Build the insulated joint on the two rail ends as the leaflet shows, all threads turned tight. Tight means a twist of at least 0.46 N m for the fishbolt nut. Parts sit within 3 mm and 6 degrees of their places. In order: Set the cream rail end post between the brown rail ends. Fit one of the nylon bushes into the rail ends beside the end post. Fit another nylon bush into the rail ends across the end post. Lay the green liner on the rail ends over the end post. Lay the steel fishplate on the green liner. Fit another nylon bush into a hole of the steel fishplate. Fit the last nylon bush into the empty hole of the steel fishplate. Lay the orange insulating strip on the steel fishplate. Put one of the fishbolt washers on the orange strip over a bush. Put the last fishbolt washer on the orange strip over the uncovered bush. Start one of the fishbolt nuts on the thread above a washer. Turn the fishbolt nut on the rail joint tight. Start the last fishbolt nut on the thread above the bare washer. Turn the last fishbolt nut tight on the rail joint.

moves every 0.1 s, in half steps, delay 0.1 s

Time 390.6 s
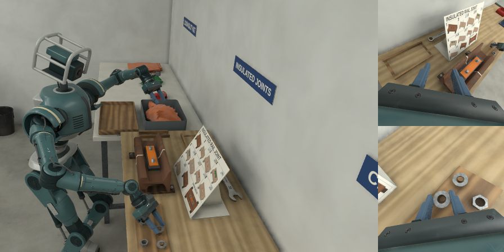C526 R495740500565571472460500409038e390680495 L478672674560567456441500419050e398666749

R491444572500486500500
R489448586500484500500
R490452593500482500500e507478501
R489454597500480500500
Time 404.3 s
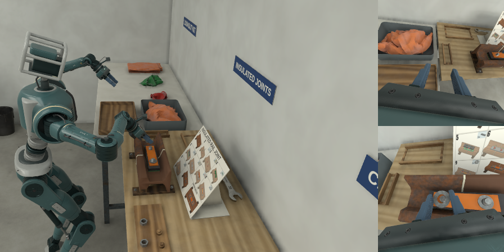C526 R468709624561571534548501412038e434669530 L399672733574567500500500400050e291666745

R508514507
R510524508
R510528507
R506526504500498500500
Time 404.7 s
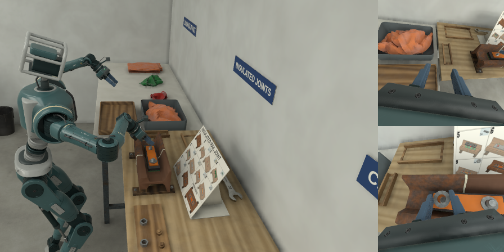C526 R470713625561572534547501412038e434671531 L399672733574567500500500400050e291666745

R501518502
R500510500
R500506500
hold
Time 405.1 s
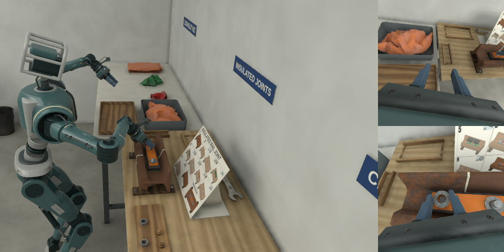C526 R470716625561572534548501412038e434672531 L399672733574567500500500400050e291666745

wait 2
R500502500
R500504500
R500510500
R500514500500502500500
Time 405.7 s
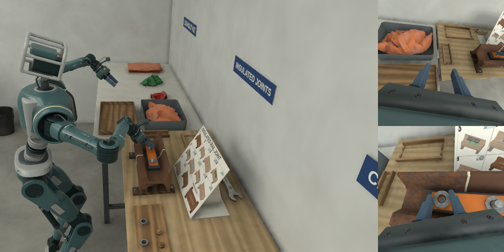C526 R470717625561571534548501412038e434673531 L399672733574567500500500400050e291666745

R499516498
R499518498
R500514500
R500508500
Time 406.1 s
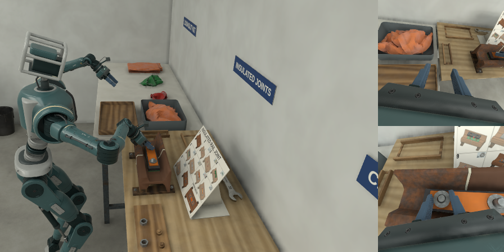C526 R470720625561572534547501412038e434674532 L399672733574567500500500400050e291666745

R500504500
hold
hold
R500502500498500501510
R500502500498500501508
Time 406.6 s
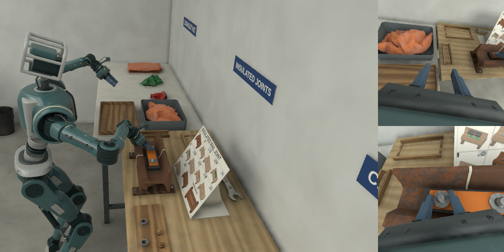C526 R470721625561571534548501412038e434675532 L399672733575567500500500400050e291666745

R500502500500500500500
hold
hold
hold
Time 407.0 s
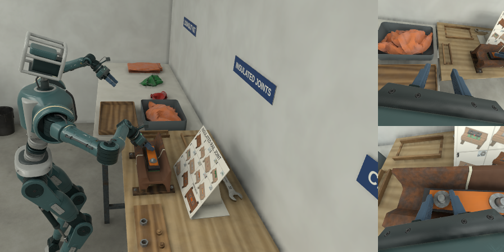C526 R470721625561571534548501412046e434675532 L399672733575567500500500400050e291666745

hold
hold
R500486500
R500470496498498501500
R502454481496494502500
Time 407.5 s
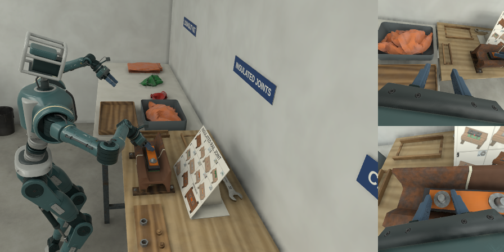C526 R470719625561572533548500412046e434673531 L399672733574567500500500400050e291666745

R502452462494490505500
R501464436486482508500
R502484413481476511500
R503498402482474513500
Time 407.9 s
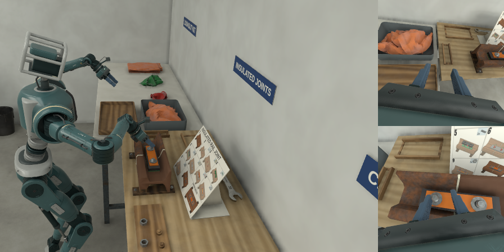C526 R470711614554577534557496418046e426669519 L399672733575567500500500400050e291666745

R504502397482474513500
R505506395479474512500
R505506396479474512500
R510506397480474509500
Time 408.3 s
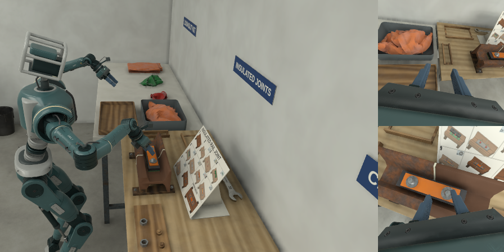C526 R471711592540586531572491431046e413667507 L399672733575567500500500400050e291666745

R516506396480476505500
R523506397478478499500
R530504398478480495500
R532506397478480495500
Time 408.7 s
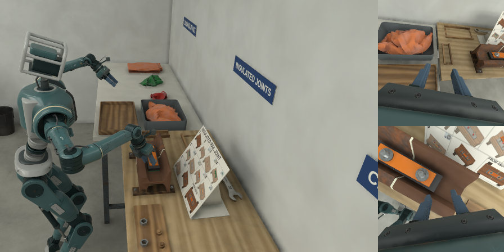C526 R475712569533591524583484446046e405667501 L399672733575567500500500400050e291666745

R530510398476482496500
R524518399476482500500
R516526400478482506500
R506538403481482511500
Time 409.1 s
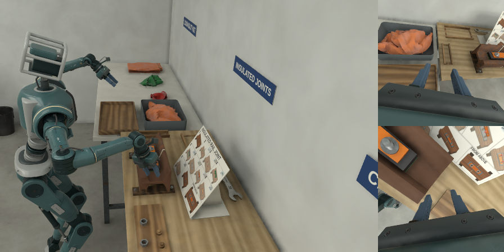C526 R481715547532594514589476462046e400667499 L399672733575567500500500400050e291666745

R495546403481484515500
R486552407483482521500
R482554412487482524500
R480554417489482525500
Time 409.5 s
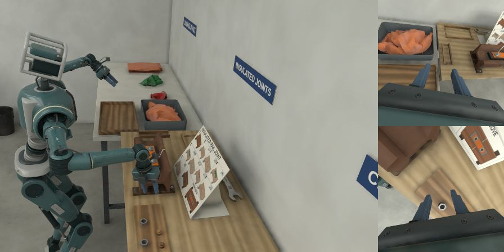C526 R480725527517598505596484477046e400667498 L399672733575567500500500400050e291666745

R479552426491484524500
R484544446493488519500
R491534467496492511500
R496522486498496505500
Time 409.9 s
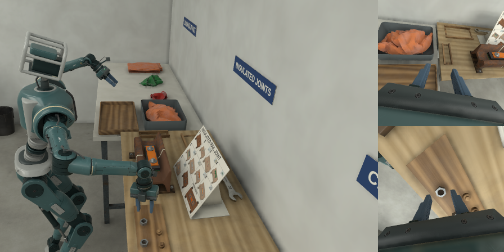C526 R476736513502600501599498488046e402668499 L399672733574567500500500400050e291666745

R498510496
hold
hold
hold
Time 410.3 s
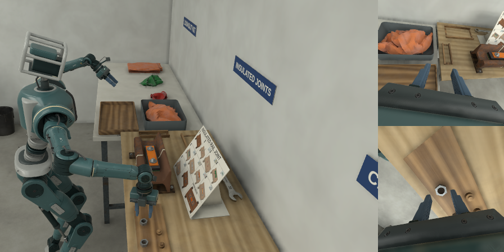C526 R476738512500600500599500489046e402668500 L399672733574567500500500400050e291666745

R502508499
R502516499
R500526500
R499532498498502501500
R500532500
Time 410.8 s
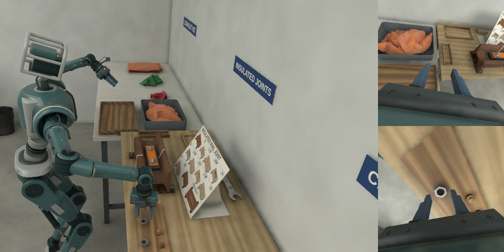C526 R476742511500600500599500489046e403669500 L399672733574567500500500400050e291666745

R500526500
R500518500
R500510500
R500506500
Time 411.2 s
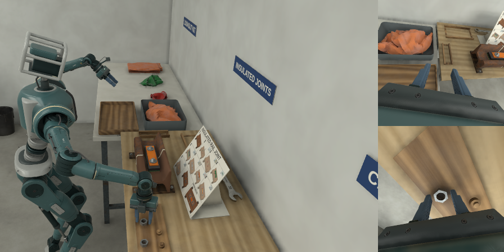C526 R476747511500600500599500488046e405670501 L399672733574567500500500400050e291666745

R500502500
hold
R500500500500500500471
hold
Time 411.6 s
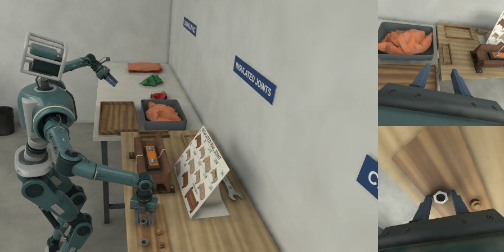C526 R476748511500600500599500488045e405670501 L399672733574567500500500400050e291666745

hold
hold
hold
hold
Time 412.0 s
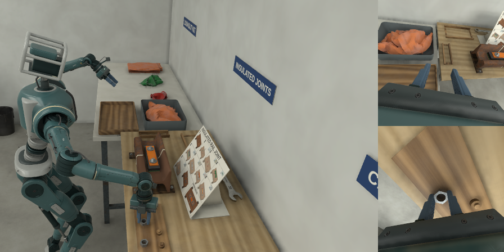C526 R476748511500600500599500488029e405670501 L399672733574567500500500400050e291666745

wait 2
R500490500
R500478500
R501460506498494496500
R503446516497484493500
R505442531492470488500
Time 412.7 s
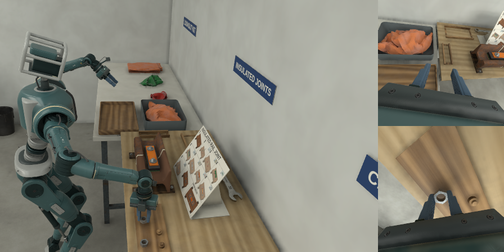C526 R476741512502600499600498491029e402668499 L399672733574567500500500400050e291666745

R508444542488458483500
R512448556486450480500
R514448564484444479500
R513446576484440483500
